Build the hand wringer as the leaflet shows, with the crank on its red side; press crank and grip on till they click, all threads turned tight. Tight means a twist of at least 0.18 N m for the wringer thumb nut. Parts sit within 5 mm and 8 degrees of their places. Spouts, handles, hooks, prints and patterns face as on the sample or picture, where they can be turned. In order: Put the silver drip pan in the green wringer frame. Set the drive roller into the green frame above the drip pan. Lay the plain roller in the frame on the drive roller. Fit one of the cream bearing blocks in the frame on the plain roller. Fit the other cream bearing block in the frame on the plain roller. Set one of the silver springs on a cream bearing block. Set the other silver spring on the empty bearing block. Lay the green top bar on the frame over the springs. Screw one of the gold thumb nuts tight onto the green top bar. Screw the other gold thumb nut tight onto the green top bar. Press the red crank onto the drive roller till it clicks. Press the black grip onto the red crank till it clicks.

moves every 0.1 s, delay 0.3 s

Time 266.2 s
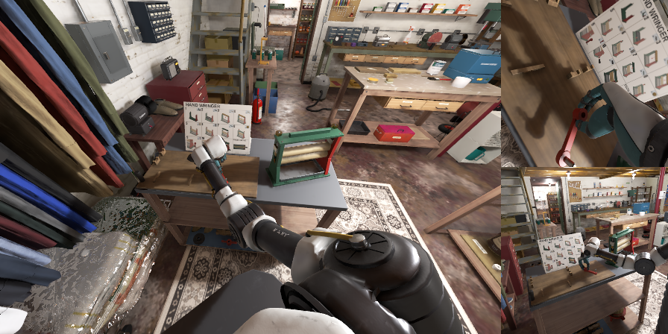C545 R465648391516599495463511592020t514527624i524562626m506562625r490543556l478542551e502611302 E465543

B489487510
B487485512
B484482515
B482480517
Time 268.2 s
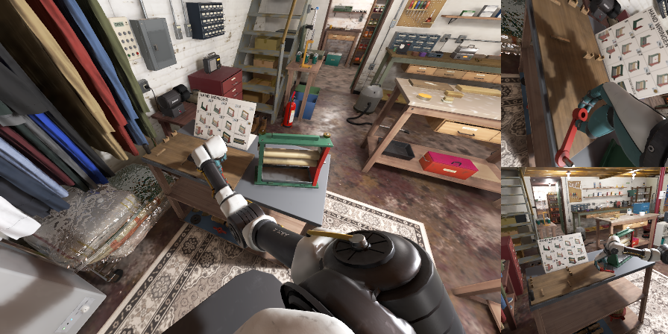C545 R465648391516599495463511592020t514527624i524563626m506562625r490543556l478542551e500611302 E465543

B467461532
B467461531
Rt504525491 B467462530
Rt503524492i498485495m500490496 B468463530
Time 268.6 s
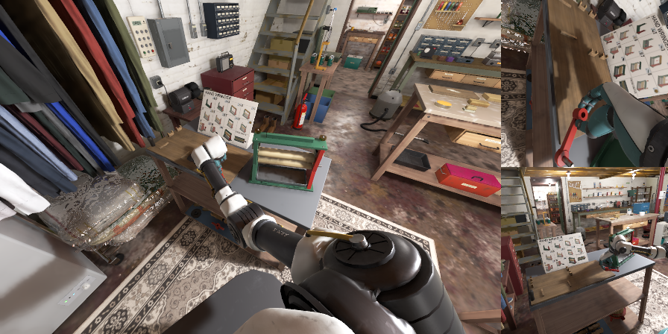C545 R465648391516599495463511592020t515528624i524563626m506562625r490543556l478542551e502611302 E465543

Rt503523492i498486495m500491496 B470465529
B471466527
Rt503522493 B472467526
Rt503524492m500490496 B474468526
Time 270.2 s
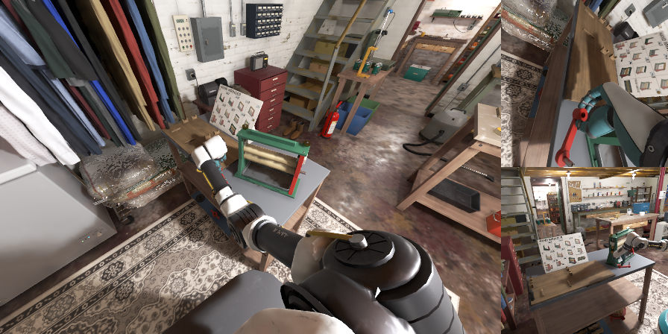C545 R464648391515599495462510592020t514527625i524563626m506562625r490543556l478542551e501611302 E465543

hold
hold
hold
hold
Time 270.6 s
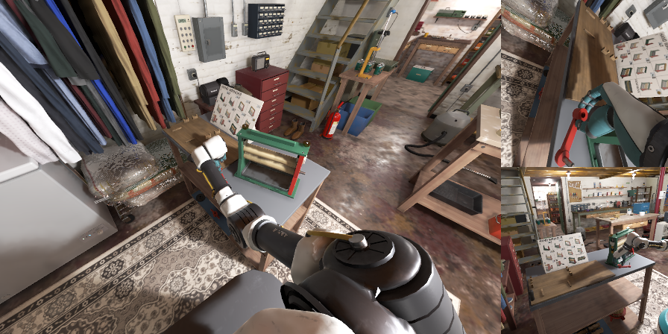C545 R464648391515599495462510592020t514527625i524563626m506562625r490543556l478542551e502611301 E465543

R505502493499498495500
R510504487497495490500
R516505481496493486500
R520505479495492483500
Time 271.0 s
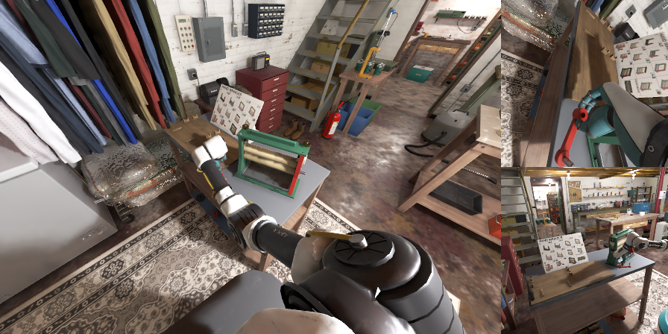C545 R465648391516599495462510592020t514527625i524563626m506562625r490543556l478542551e502611301 E465543

R522505478494491482500
R523503478494491482500t503525492
R525500479494492482500
R527498479493492481500
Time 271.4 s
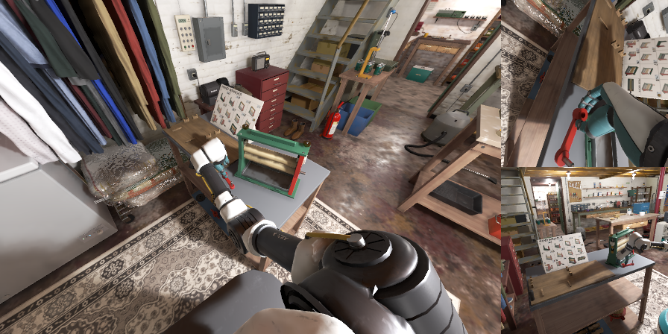C545 R473650384536593493457524587020t514527625i524563626m506562625r490543556l478542551e502613299 E465543

R528495481493492481500
R529494481493493481500
R531492482494494481500
R533489483494494480500
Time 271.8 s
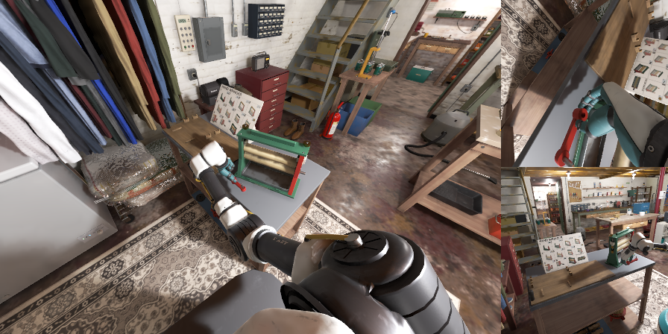C545 R482649377556583491455539580020t514527625i524563626m506562625r490543556l478542551e502616295 E465543

R535487484494494480500
R536487484494495480500
R537486484494496480500
R537485484493496480500
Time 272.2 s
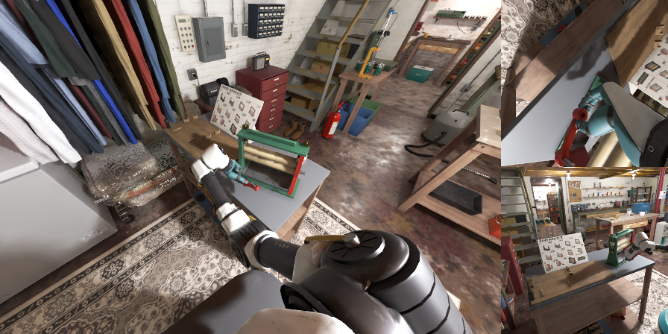C545 R498645370578561491462559571020t514527625i524563626m506562625r490543556l478542551e504618292 E465543

R538485483493496480500
R539485483494497480500t502525492i498486495
R540485483494497479500
R539485483494497479500
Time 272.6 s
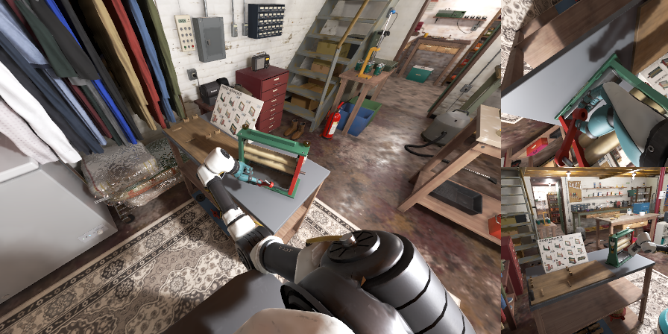C545 R513638364592538493475573563020t514527625i524563626m506562625r490543556l478542551e508622289 E465543

R538486484494497480500
R536486483493497480500
R533488484493498480500
R531489484493498480500
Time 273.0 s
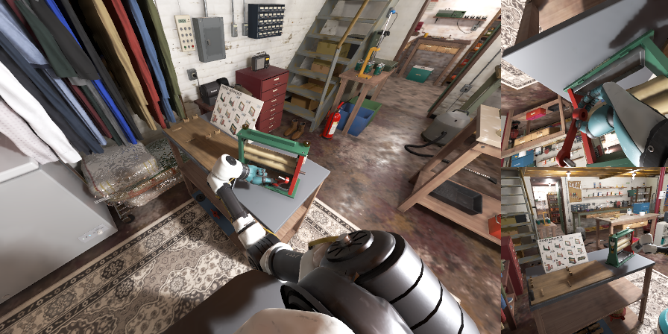C545 R527632359599514495492581557020t513527625i524562626m506562625r490543556l478542551e516626286 E465543

R530489485493498480500
R530490484492497480500
R530490484492497480500
R529490484492498481500
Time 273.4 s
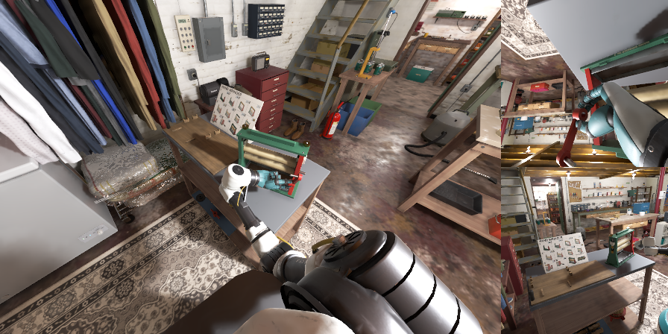C545 R542625353599483499515586549020t513527625i524562626m506562625r490543556l478542551e526630281 E465543

R528491485492498481500
R525492487492498481500
R522493489492499480500
R519494491492499480500t504524492
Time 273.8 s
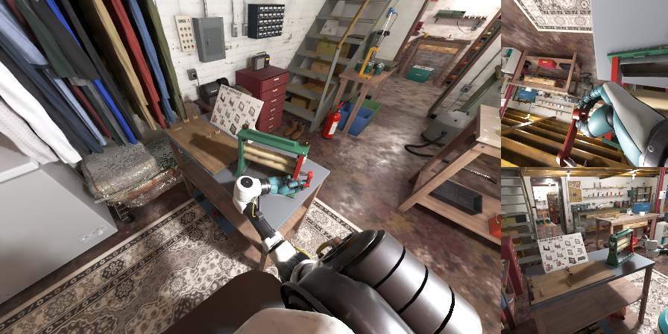C545 R553620348592460505534584541020t513527625i524562626m506563625r490543556l478542551e538633275 E465543

R516495492492499480500
R515496493492499481500
R514496493492500481500
R514496493492500481500t505525492
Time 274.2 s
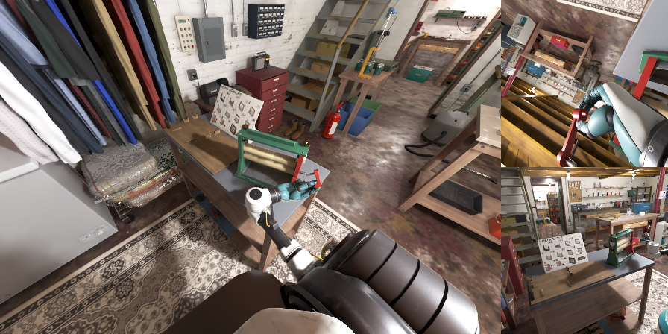C545 R562616344575436514558575533020t513527624i524562626m506563625r490543556l478542551e551632270 E465543

R514495493492500481500
R515495493492500481500
R514496494492500481500
R512497495492500481500
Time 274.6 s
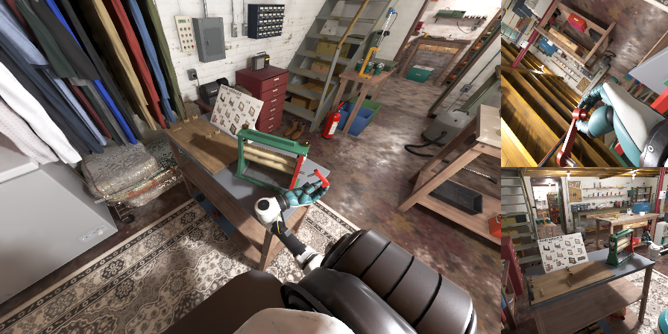C545 R567613342556420522576560526020t513527625i524562626m506562625r490543556l478542551e562630267 E465543

R511498497493500480500
R509498498494500480500
R508499499495501480500
R507501500495501480500
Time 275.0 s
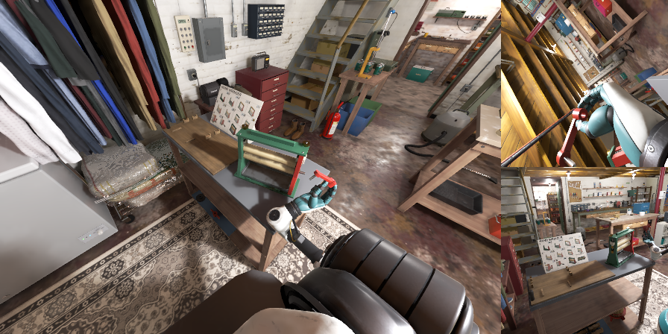C545 R572611340533411532589540520020t513527625i524562626m506562625r490543556l478542551e573626264 E465543

R506501501495502480500
R506501502495501479500
R506500502495501480500
R506501502495501480500
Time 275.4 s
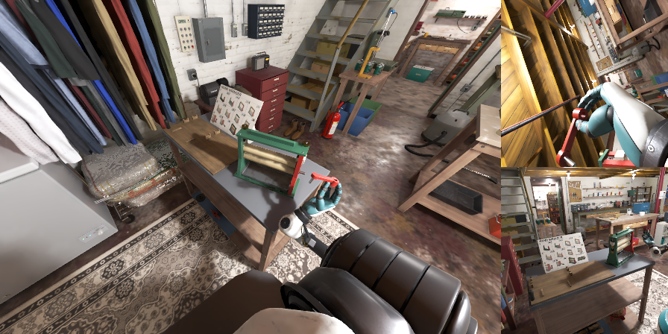C545 R574611340511408537597519518020t513527625i524562626m506562625r490543556l478542551e582621264 E465543

R505500502496502480500
R505501502496501479500
R505501503496501479500
R505503505497501480500
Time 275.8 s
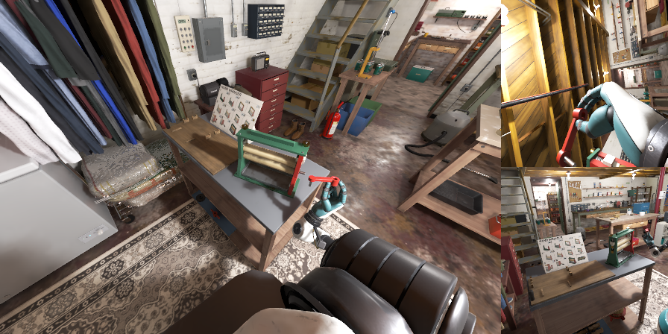C545 R576611341483412544598489516020t513527625i524562626m506562625r490543556l478542551e589616265 E465543

R504503507498501480500
R503504507498501480500
R503504507498501479500
R503505508498501479500
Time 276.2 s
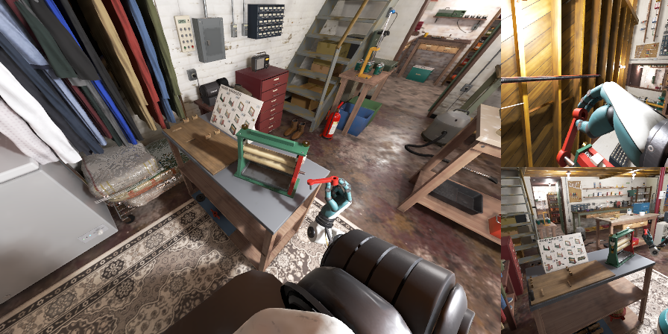C545 R578612343459422548591462515020t513527625i524562626m506562625r490543556l478542551e594610268 E465543

R503504508499501479500
R502505509499501479500t506525492
R502506510498501479500
R502507511498502479500
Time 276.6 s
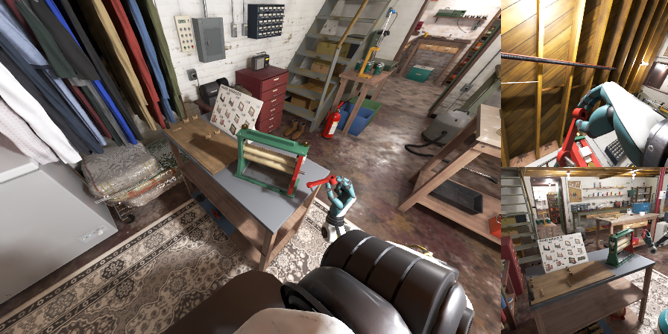C545 R579614346440438550577438515020t513527625i524562626m506562625r490543556l478542551e598605272 E465543

R501508512498502480500
R500509514499502480500
R500510516499502479500
R499511516498502479500
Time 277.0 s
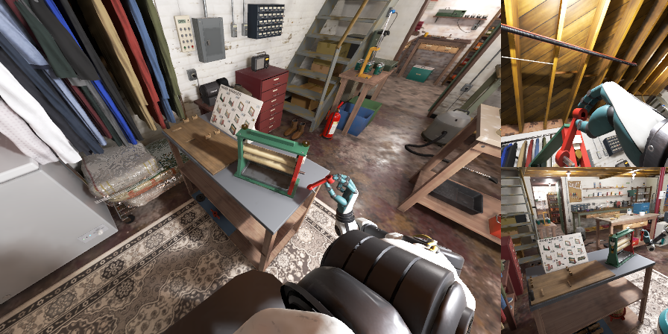C545 R579617350425459552556419516020t514527625i524562626m506562625r490543556l478542551e600601276 E465543

R497513517498503479500
R495515519498504479500
R494517521498504479500
R493519521498505480500
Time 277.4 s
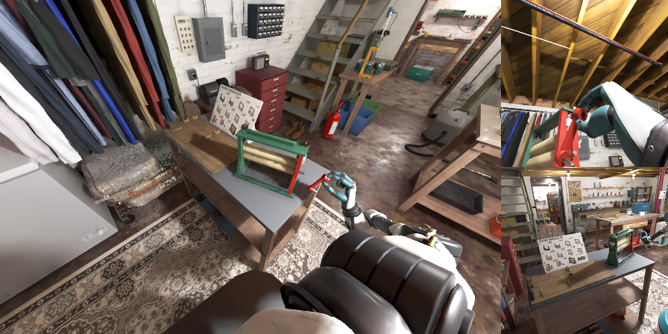C545 R579622356418482555531406516020t514527625i524562626m506562625r490543556l478542551e601597281 E465543

R491520522498505480500
R488519521499505481500
R486512517499503487500
R485506511
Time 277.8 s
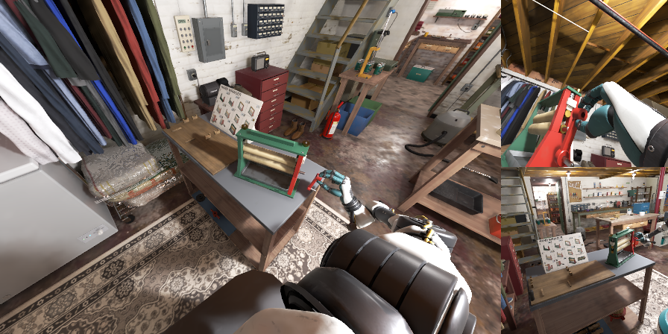C545 R577630364420506560505402517020t515527625i524562626m506562625r490543556l478542551e600596286 E465543

R489502506500500498500
R494501502
hold
Rt503525491
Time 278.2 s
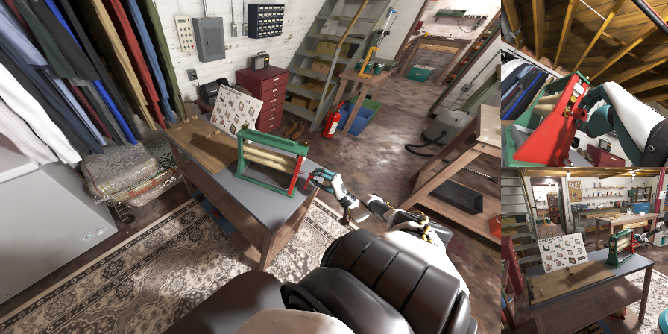C545 R573635371424519562491402518020t515527625i524562626m506562625r490543556l478542551e599595288 E465543

hold
hold
Rt504526491i497486495
R498500501t504528490i497485495m500489495
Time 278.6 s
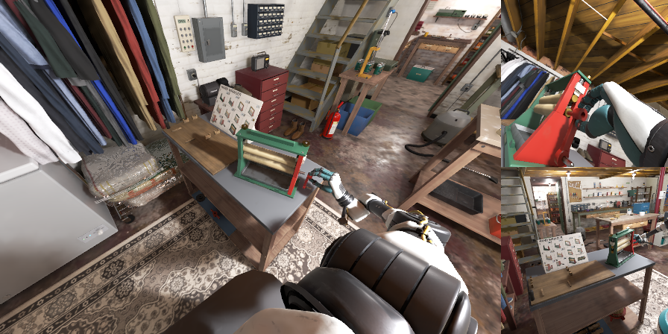C545 R572635371424519562490402518020t515527625i524562626m506562625r490543556l478542551e599595289 E465543

Rt504529490
hold
Rt504528490m499489495
hold
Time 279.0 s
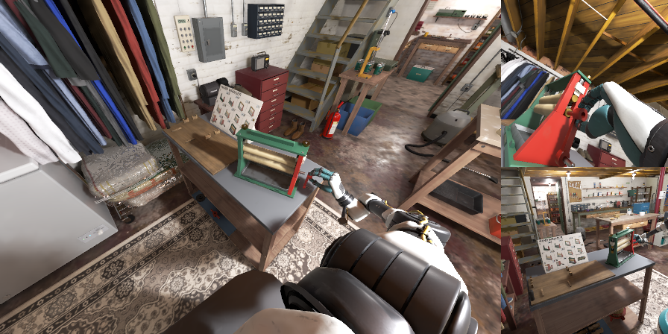C545 R572635371424519562490402518020t514527624i524563626m506562625r490543556l478542551e599595289 E465543

Rt504526491i498486495m499490496
hold
hold
hold
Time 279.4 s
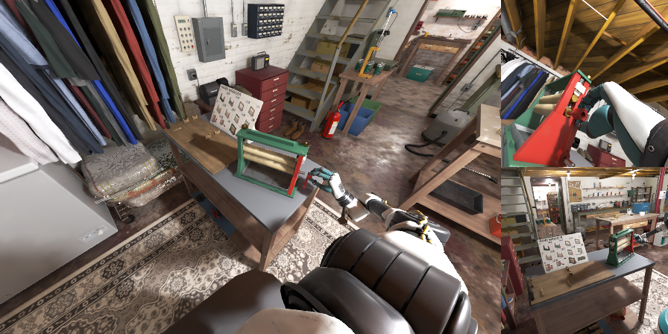C545 R572635371424519562490402518020t514527624i524562626m506562625r490543556l478542551e598595289 E465543

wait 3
Rt504525492
hold
hold
R495500501499499501500
R491499503
R489499505499499501500
R489500505
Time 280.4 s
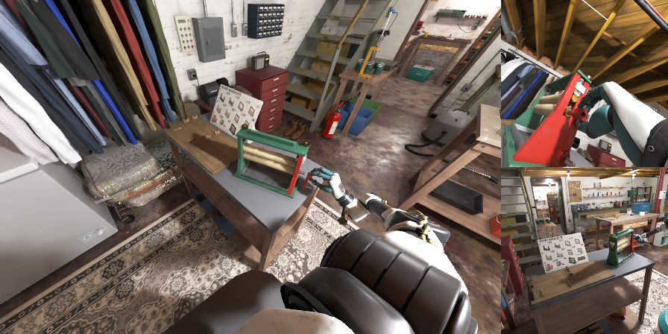C545 R572635371424519562490402518020t514527624i524562626m506562625r490543556l478542551e598595289 E465543

R489501504
R488501504
R488500504
R489500504
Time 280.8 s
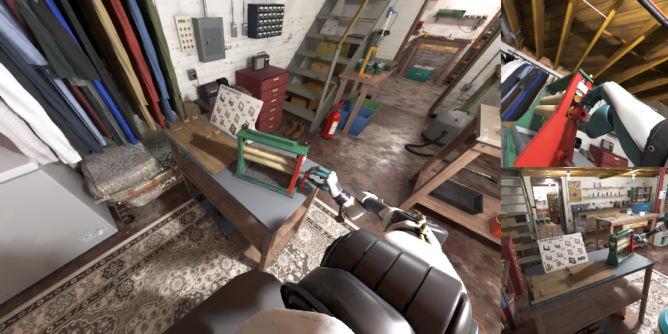C545 R568635373423519561491402519020t514527624i524562626m506562625r490543556l478542551e598596289 E465543

R490501504
R491502504
R491502503
R489503504
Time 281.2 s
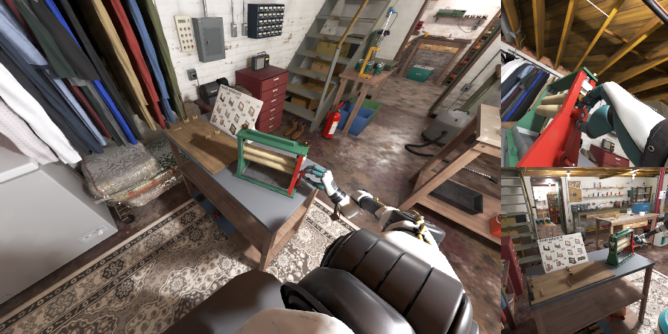C545 R565635375423519561491402519020t514527624i524562626m506562625r490543556l478542551e597597290 E465543

R488503505t505526491i497485495
R486502506t505527491m500488495
R486502506t505528490i497483494m500487494
Rt505529489m500486494
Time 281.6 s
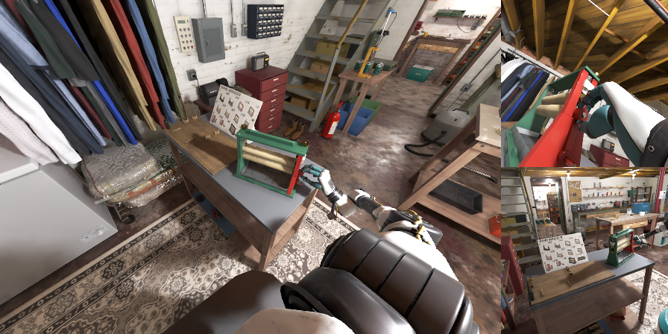C545 R562635376423519561491402519020t513528624i524563626m505563625r490543556l478542551e596597291 E465543

hold
Rt506530489m500485494
Rt506531488i496482493m500485493
hold
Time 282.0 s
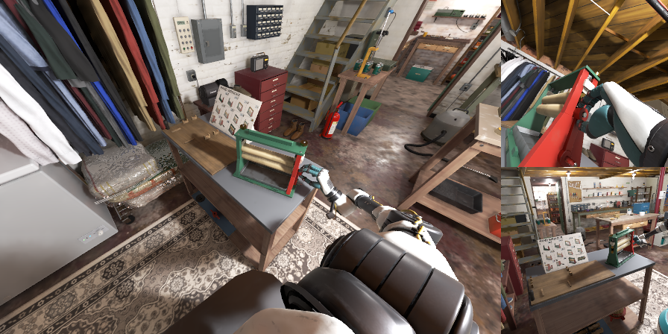C545 R561636377423520561491402520020t512528624i525563626m505563625r490543556l478542551e595597291 E465543

hold
R491500504t506532487i497481493m500484493
R497499502t507534487i497480493m500483493
R501499500t507534486
R503499498m500484493
R503500498t505531488i498483494m500486494
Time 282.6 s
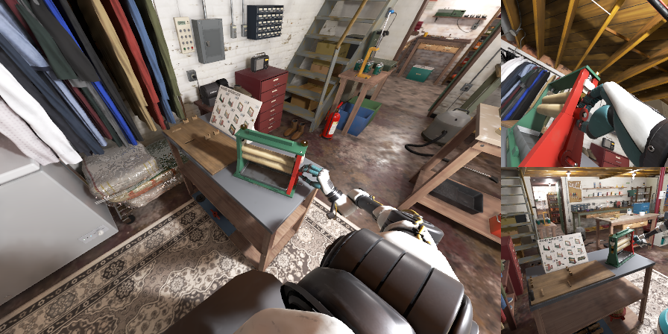C545 R561636377423520561490402520020t512528624i523563626m505563625r490543556l478542551e595597291 E465543

Rt505529490i498484495m500488495
Rt504527491i498485495m500489495
Rt503525492i497486495m500490496
Rt502522493i497488496m500491496
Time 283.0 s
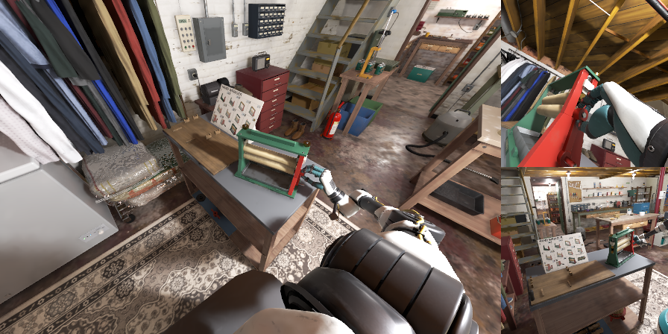C545 R564635375423519561491402519019t513528624i523562626m506562625r490543556l478542551e597597290 E465543

Rt502520494i497489496m499492497
Rt502519494i498490496m499493497
Rt502520494i498489496m500492497
Rt503524492i498487496m500491496
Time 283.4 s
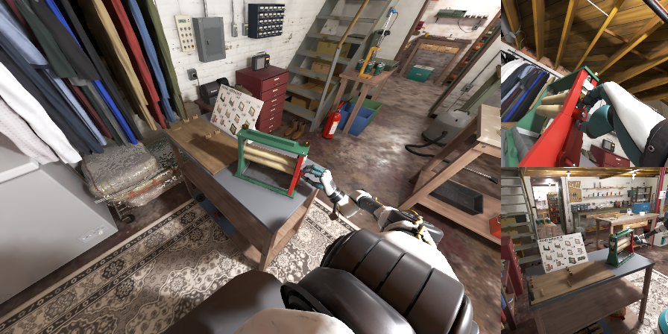C545 R564635375423518561492402519020t514527624i525562626m507562625r490543556l478542551e597597290 E465543

Rt501512497i499494498m500495498
Rt500499500i499500500m499500500
Rt500498500i499502500m500502500
Rt500496500i499504500m500504500
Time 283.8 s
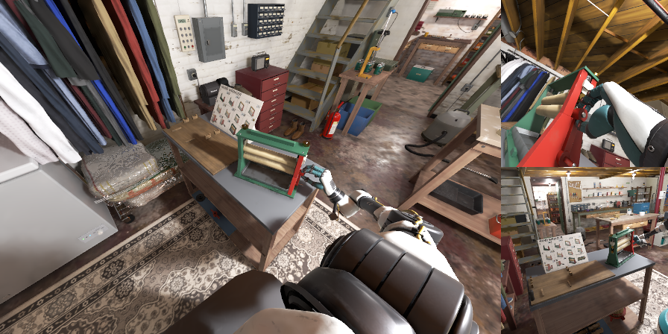C545 R564635375423518561492402519020t514527624i525562626m506562625r490543556l478542551e597597290 E465543

Rt500491499i500512499m500510499r500499502l500499501
Rt501492500m500510500r500497503l501497503
Rt501497500i500507500r500498506l501498505
Ri499501500r500499504
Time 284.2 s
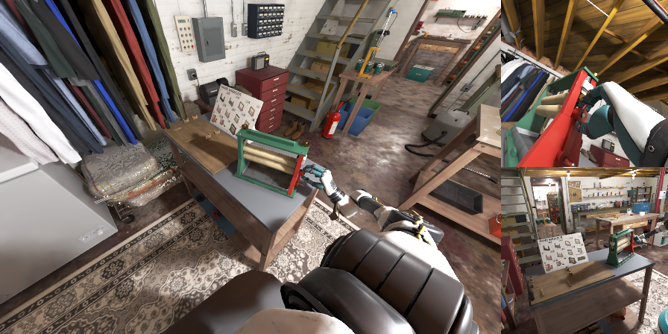C545 R564635375423518561491402519026t514524625i524565626m506565625r490543556l478542551e597597290 E465543

R503500497l500500502
R512498494i500499500r500500502l500500502
R519495490500499501500t500501500
R522490487500499504500r500500502l500500502
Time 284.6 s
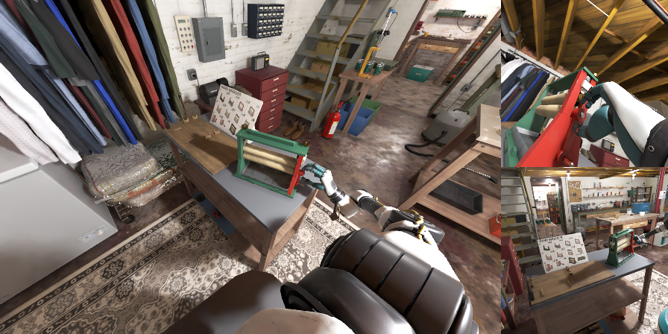C545 R564635375423519561491402519042t515518624i524575626m506575625r490541561l479539555e597597290 E465543

R519484485500498509500r500500502l500500502
R511477485500496515500r500500502
R504474486500495519500r500500502l501500502
R502473486501495521500
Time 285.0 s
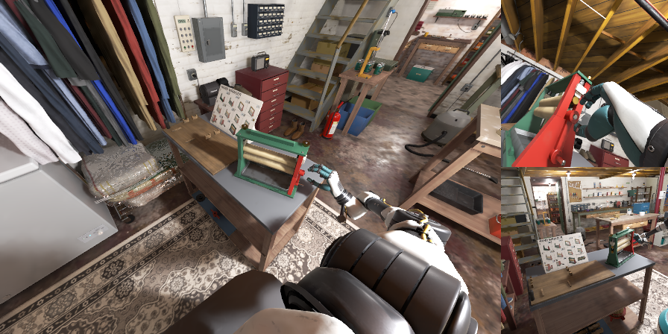C545 R571633372422517561493402519040t515519624i524574626m506575625r490541563l478539557e599594289 E465543

R502476486501496521500
R502480486502496521500
R501483485502496521500
R501484486502496521500
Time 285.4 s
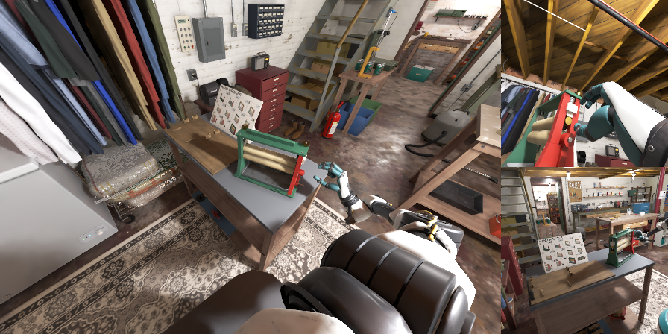C545 R575622366417498556515403519040t515519624i524574626m506575625r490540566l479539560e602592286 E465543

R500486486502496521500
R500490487503496521500
R499493487503496521500
R498494487503496521500
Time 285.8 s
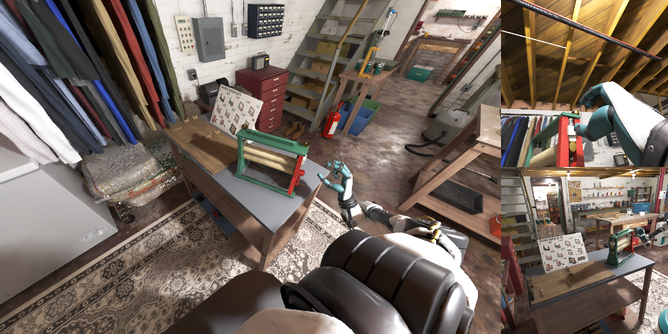C545 R576613360418473551541411519040t515519624i524574626m506575625r490541566l479539560e603594283 E465543

R497495488503496521500
R497495489503496520500
R497496490504496520500
R496498491504496520500
